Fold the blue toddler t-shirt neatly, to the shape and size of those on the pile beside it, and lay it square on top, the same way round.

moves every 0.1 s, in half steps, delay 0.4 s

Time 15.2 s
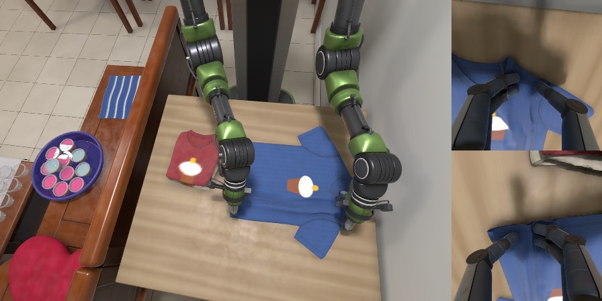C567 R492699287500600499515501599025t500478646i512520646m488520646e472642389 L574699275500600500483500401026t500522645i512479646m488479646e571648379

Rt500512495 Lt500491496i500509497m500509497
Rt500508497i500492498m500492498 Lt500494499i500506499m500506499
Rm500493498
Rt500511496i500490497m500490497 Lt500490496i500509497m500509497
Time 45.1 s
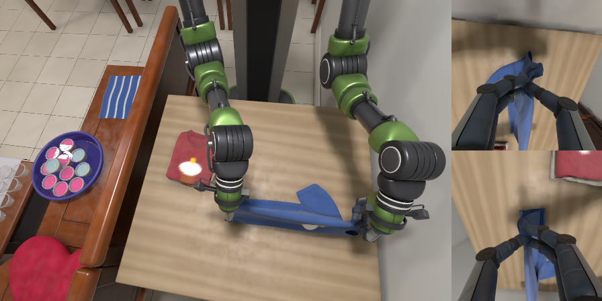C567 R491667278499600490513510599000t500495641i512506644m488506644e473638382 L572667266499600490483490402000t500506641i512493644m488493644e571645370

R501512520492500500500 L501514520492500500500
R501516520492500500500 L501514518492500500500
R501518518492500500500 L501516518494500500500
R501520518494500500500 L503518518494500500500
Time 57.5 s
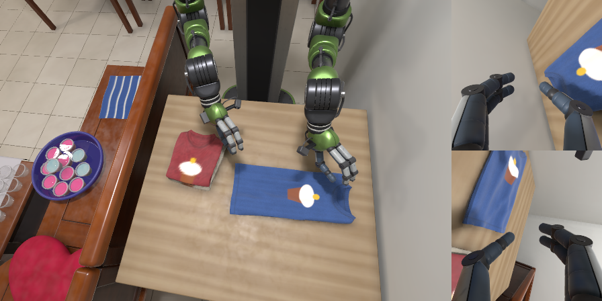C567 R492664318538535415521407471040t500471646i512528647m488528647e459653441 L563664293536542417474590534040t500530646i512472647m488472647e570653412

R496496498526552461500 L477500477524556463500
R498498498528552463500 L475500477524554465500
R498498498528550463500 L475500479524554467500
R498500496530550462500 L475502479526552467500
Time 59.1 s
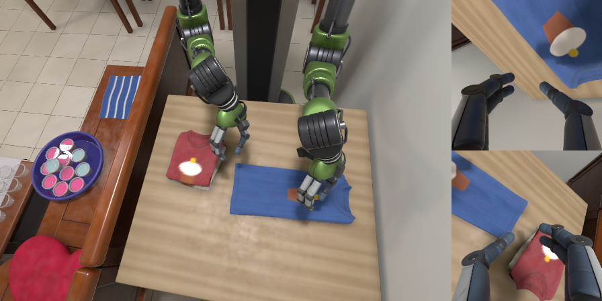C567 R489666315489580441414463465040t500471646i512528647m488528647e463652418 L545669279487582444584539537040t500530646i512472647m488472647e560649380

R496510500531532480500 L480512493527534481500
R496510500529530483500 L480514495527532483500
R498510500529528483500 L480514495525530483500
R498510500527528485500 L482514495525528483500
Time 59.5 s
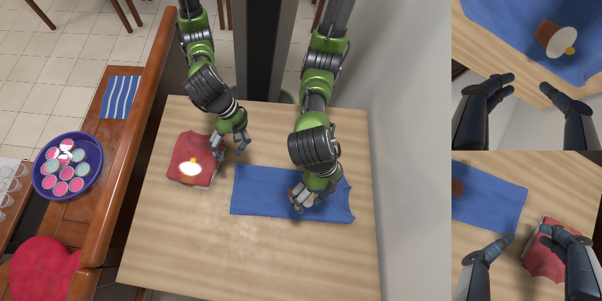C567 R489668315489591459404479479040t500471646i512528647m488528647e464651411 L541671277487592462595523522040t500530646i512472647m488472647e557645372

R498510500527526487500 L482514497525528485500
R500510500527526487500 L484514497525526485500
R500510500527524487500 L482514499525526487500
R498510500525522489500 L484514499523524487500
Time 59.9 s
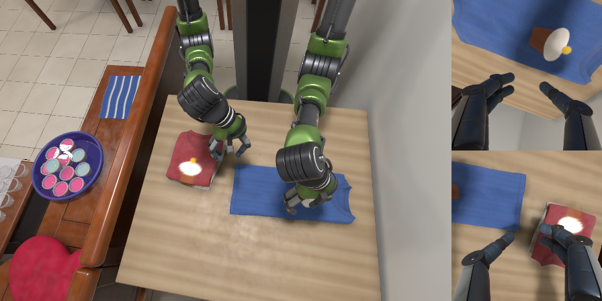C567 R488670315493597477401491493040t500471646i512528647m488528647e464650405 L538674277491597478599511508040t500530646i512472647m488472647e553642366

R498510500524520491500 L486512501521520489500
R500506502516514493500 L490508502514514493500
hold
hold
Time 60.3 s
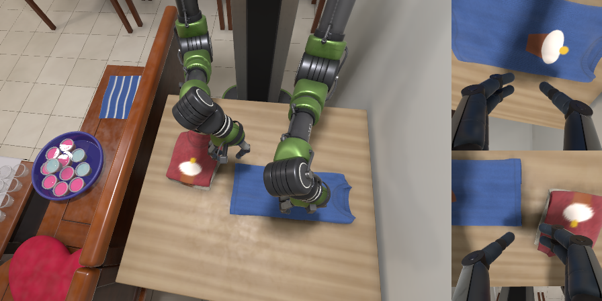C567 R488672315498600493400498507040t500471646i512528647m488528647e464648400 L536677276497600494600503494040t500530646i512472647m488472647e550638360

L500498502
L500498502500500500500
hold
L500504500
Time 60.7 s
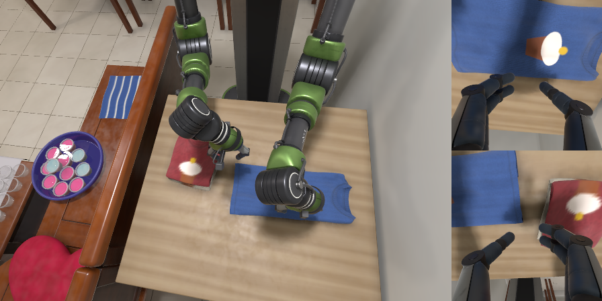C567 R488673315500600500401500513040t500471646i512528647m488528647e463648398 L534678276500600500599500488040t500530646i512472647m488472647e549636358

L500512500
L502522500
L502530500
L502536500
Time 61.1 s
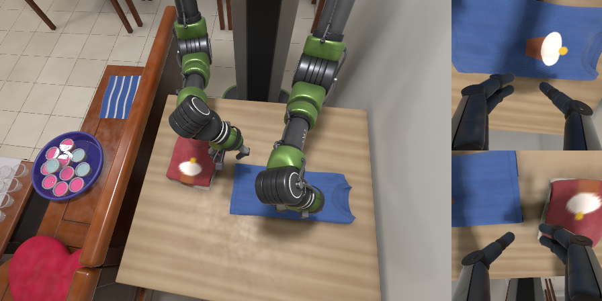C567 R488673315500600500401500513040t500471646i512528647m488528647e463648399 L534678276500600500599500488040t500530646i512472647m488472647e548636358

L502540500
L502542500
L502544500
L502542500
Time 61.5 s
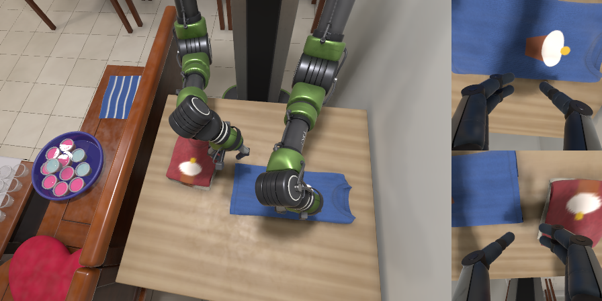C567 R488673315500600500401500513040t500471646i512528647m488528647e463648399 L535683276500600500599500488040t500530646i512472647m488472647e549636358

L502540498
L502536500
L500532500
L500528500
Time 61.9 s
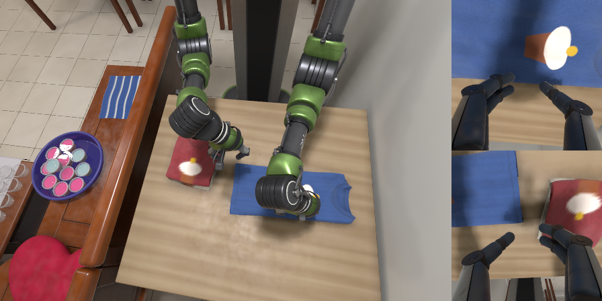C567 R488673315500600500401500513040t500471646i512528647m488528647e463648399 L535691275500600500599500488040t500530646i512472647m488472647e549636358

L500522500
L500518500
L500512502
L500510502
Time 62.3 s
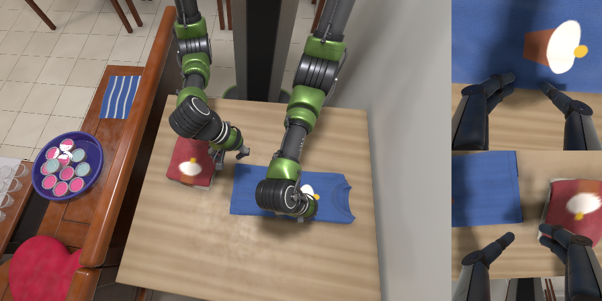C567 R488673315500600500401500513040t500471646i512528647m488528647e463648399 L535696275500600500599500488040t500530646i512472647m488472647e549636358

L500508502
hold
L500506502
Lt500499500
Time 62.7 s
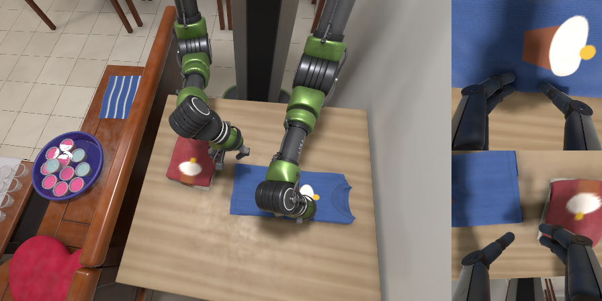C567 R488673315500600500401500513040t500471646i512528647m488528647e463648399 L535698275500600500599500488040t500529646i512472647m488472647e549636357

hold
Li500499500
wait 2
Lt500497500i500501500m500502500
Lt500490498i500507499m500507499
Lt500483495i500513497m500513497
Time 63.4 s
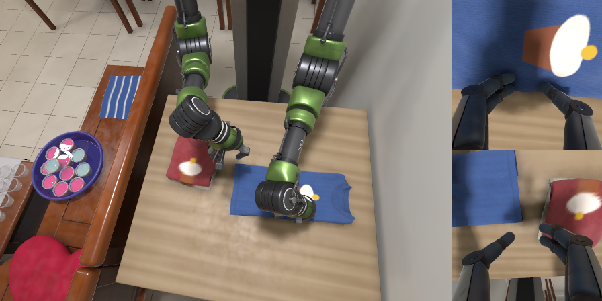C567 R488673316500600500401500513040t500471646i512528647m488528647e463648398 L535699275500600500599500488039t500529645i512472646m488472646e549635357

Lt500483495i500513497m500513497
Li500511498m500511498
Lt500497500i500505500m500505500
L502500504t500500501m500502500
Lt500505502i500498501m500497501
Lt500509503i500494502m500494502
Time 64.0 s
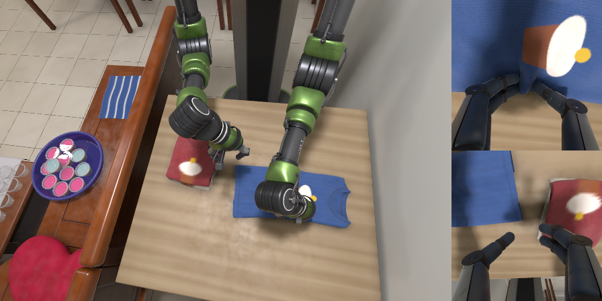C567 R488673315500600500401500513040t500471646i512528647m488528647e463648398 L535699275500600500599500488012t500513641i512483644m488484644e549636357

Lt500510503i500493502m500492502
Lt500509503i500492502m500492502
Lt500507502i500493502m500493502
Lt500501501i500498501m500499501
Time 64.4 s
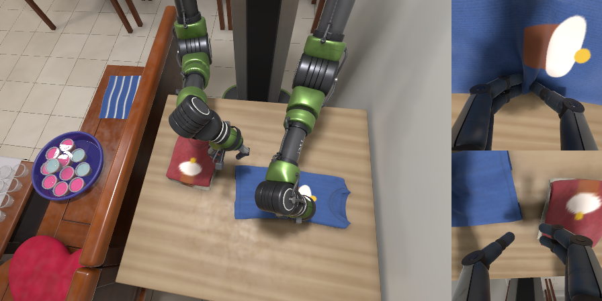C567 R488673315500600500401500513040t500471646i512528647m488528647e463648399 L535699275500600500599500488014t500516643i512485644m488484645e549636357

Lt500493498i500505499m500506499
Lt500486495i500511497m500512497
Lt500483493i500514496m500514495
Lt500484493i500514495m500514495
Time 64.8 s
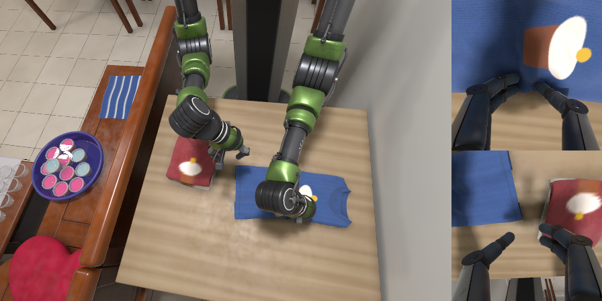C567 R488673316500600500401500513040t500471646i512528647m488528647e463648399 L535699275500600500599500488026t500522645i512479646m488479646e549636357

Lt500491497i500509498m500508498
Lm500507498
Lt500493498
Lt500488495i500512496m500511496
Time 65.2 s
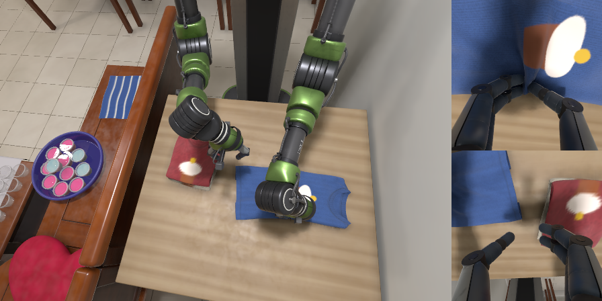C567 R488673315500600500401500513040t500471646i512528647m488528647e463648398 L535699275500600500599500488002t500509640i512489643m488490643e549636357

hold
Lt500483492i500516494m500515494
Lt500482490i500517492m500516493
Lt500481490m500516493
Li500517492
hold
Lm500516492
Li500518492
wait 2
L500500502500500502500
L502500502500500504500
L502496502500500508500
L502494502501500514500
R504500500 L502492502503500518500
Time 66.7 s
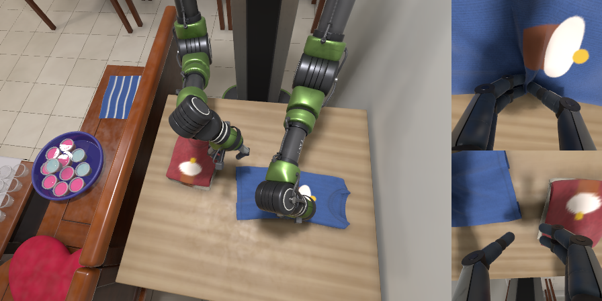C567 R488673315500600500401500513040t500471646i512528647m488528647e463648399 L535699275500600500599500488000t500508641i512490645m488491644e549636357

R512498499 L502490502503500524500
R524498497 L504488502503500526500m500517492
R534498496 L504486502503500530500
R548500494 L504486502504500532500
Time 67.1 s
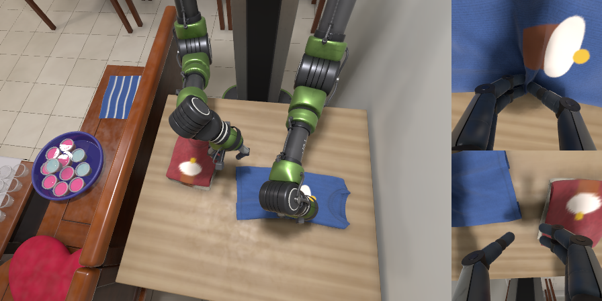C567 R488673315500600500401500513040t500471646i512528647m488528647e463648398 L535698275493600501599507488000t500508641i512490645m488491644e551637358

R556502493 L504486502504500534500
R566502491 L504488502504500534500
R572502488 L504490502506500534500
R576504488 L504492500506500534500
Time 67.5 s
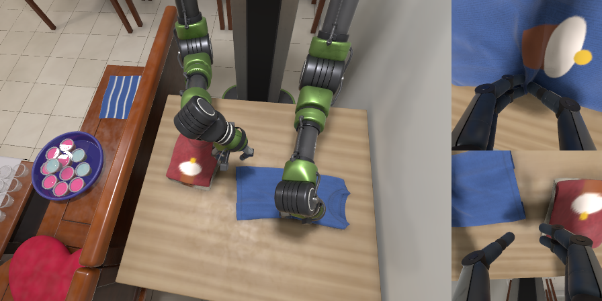C567 R493673315500600500401500513040t500471646i512528647m488528647e465647397 L535697275478597503597523488000t500508641i512490645m488491644e554638359

R578506488 L502494500504500532500
R578508488 L502496502503500530500t500481490
R578510490 L502498502503500528500i500519491
R576512490 L502498502503500526500
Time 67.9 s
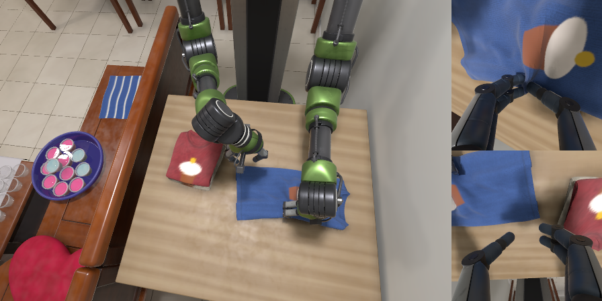C567 R504674313500600500401500513040t500471646i512528647m488528647e469646395 L535695275459591505591541489000t500508641i512490645m488491644e559639359

R574514492 L502498502501500522500
R568518493 L500498502501500516500
R562518493 L500498502500500510500
R556520495 L500498502
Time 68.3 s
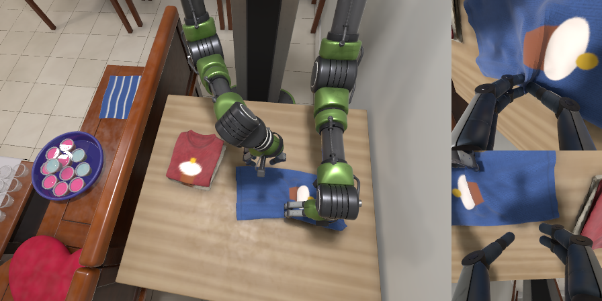C567 R519676310500600500401500513040t500471646i512528647m488528647e474644392 L535695275444582507582557490000t500507641i512489646m488491645e562639359

R550520496
R546520496
R538520496
R532520498
